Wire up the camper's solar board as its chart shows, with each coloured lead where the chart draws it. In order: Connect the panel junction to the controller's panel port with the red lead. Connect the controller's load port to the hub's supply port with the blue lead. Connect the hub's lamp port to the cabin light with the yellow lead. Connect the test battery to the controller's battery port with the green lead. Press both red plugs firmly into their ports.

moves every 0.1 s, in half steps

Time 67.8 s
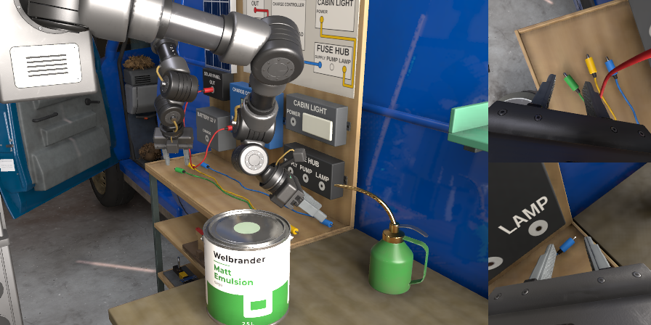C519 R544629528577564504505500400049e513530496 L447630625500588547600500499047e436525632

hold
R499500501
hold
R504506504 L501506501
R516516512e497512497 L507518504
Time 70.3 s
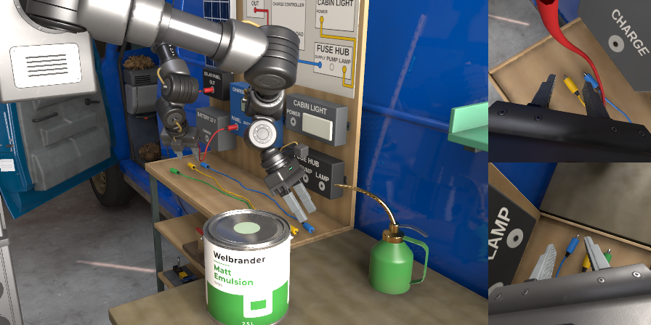C519 R535629524550582474454500411049e511534498 L455629636516582555596500472047e434524634

hold
R503502500e500494508 L514500499507492498497
R504506498500502500500e499492513 L530502497513482498500
R506510500500504500500e497494516 L544504493514476496500
R505514497500506500500e495498514 L544506496514478496500
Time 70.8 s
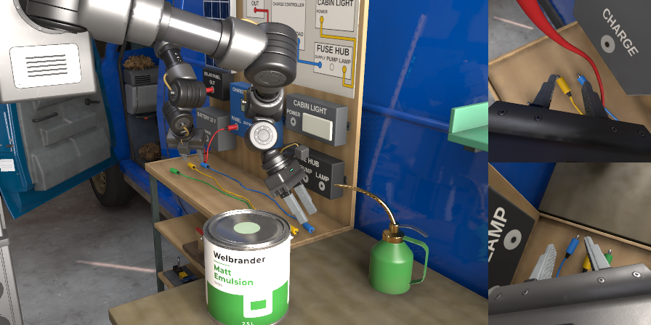C519 R536630524550582473453499412049e511533499 L460629635511578562598500482044e438528627

R506520500501506499500 L540514501511484497500
R503522500 L533522508507490498500
R501524501499504499500 L526526513
R501520501 L519528512
R501514501 L510520506
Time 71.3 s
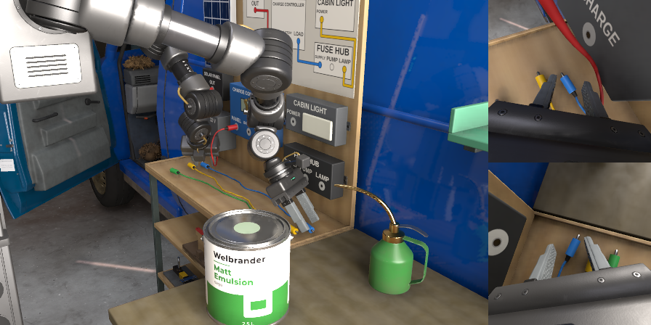C519 R537635524550581470450500414049e509536502 L468635637507575566600500490044e440535618

hold
L500500500
R499498499
hold
R500500500500500500460 L501500501500500500460
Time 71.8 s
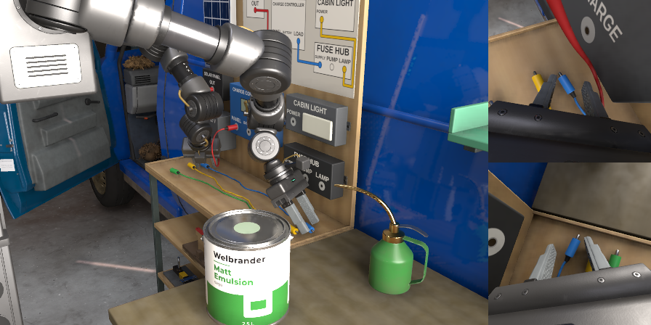C519 R537636524550582471450500414049e509537502 L468636637507575566599500490044e440535618

R499500501500500500460 L500500503500500500460
R497500500500500500460 L500500503500500500460
R497500500500500500460 L499500501500500500464
R500500500500500500471
hold
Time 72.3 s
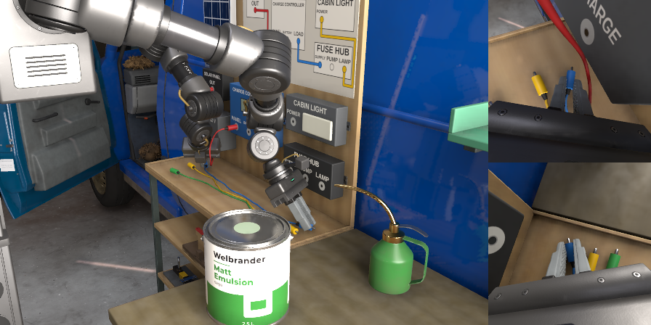C519 R537636524550581471450500414014e509537502 L468636637507574566599500490013e440535618

hold
hold
hold
R500502500500500500515
hold
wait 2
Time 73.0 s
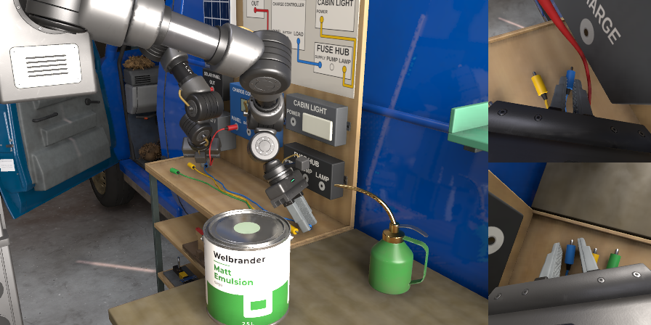C519 R537636524550582471450500414028e509537502 L468636637507574566599500490012e440535618

hold
hold
hold
hold
R495498506501510501500
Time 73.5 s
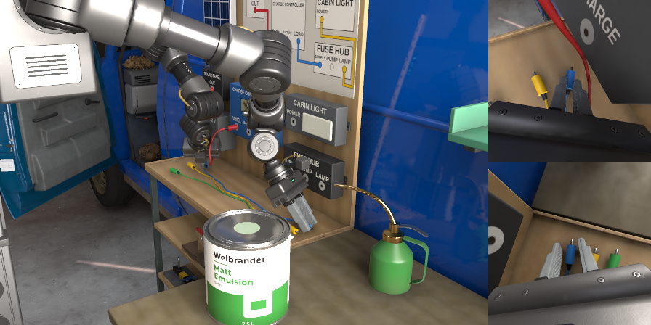C519 R537636524550582470449500414028e509537502 L468636637507574566599500490012e440535618

R489498512501518501500
R487498515501522501500
R488500513500518500500
R493498507500512500500
R496500504
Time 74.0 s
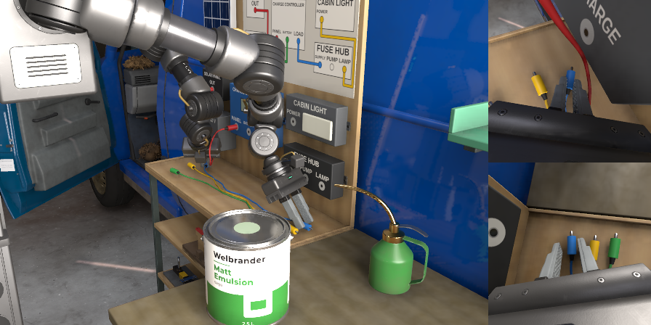C519 R534636527544582464437500422028e506538507 L468636637507574566599500490012e440535618

hold
hold
hold
R500500500500500500472
hold
hold
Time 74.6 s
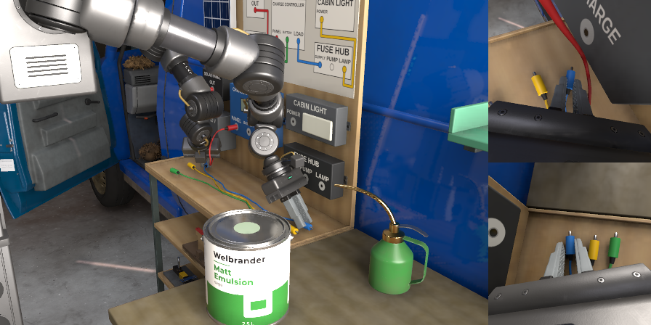C519 R534636527544582464437500422014e506539507 L468636637507574566599500490012e440535618

hold
hold
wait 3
R494478497e510476498 L493480496
R484456491500498500500e520452496 L484458488499502501500
R462436480500494503500e528428493 L466438472495504506500
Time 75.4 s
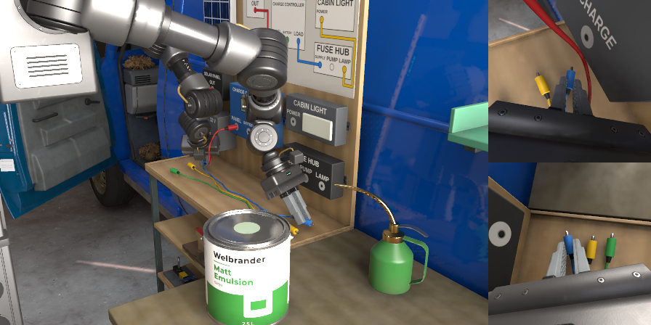C519 R533632526545582465438501422013e508534507 L467632637507575566599500489012e440532620

R437436468502490507500e527416494 L444436455488506511500e512432516
R414444455501488511500e523414499 L423444439484508515500e516420506
R401458446501486514500e513424506 L409458427480512520500e515430498
R392474441501482517500e506450505 L403474419477512523500e512446492
R389484444502480515500e499466513 L402482418477514523500e513460485
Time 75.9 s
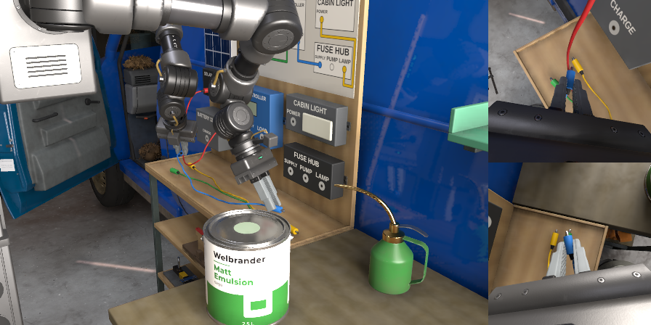C519 R512620516541587472448497415013e512516507 L449620622503584555597510480012e443516622

R388488451504476517500e495482514 L410482409474516520500e512470487
R392484462508472515500e494496516 L422476398473520519500e510478485
R406476483514466515500e496498510 L455462391471524512500e510470482
R424470504521462513500e497494506 L489450389472526504500e515458474
R453466528523460510500 L522444391473526497500
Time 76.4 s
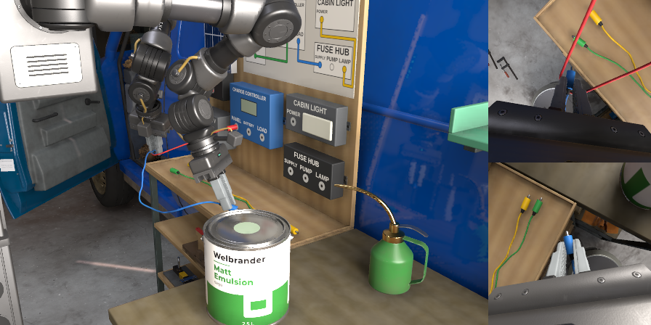C519 R489615509535593490472501404013e511514510 L436612598502593536591513460012e446507616

R474464544526462507500 L544444397475524491500
R493466558529462504500 L567446404479526484500
R508474566530462500500e539508390 L584452414483526477500
R527486569531464495500e540532353 L597464434489526474500
R538496566529466494500e527550328 L598478450493524469500
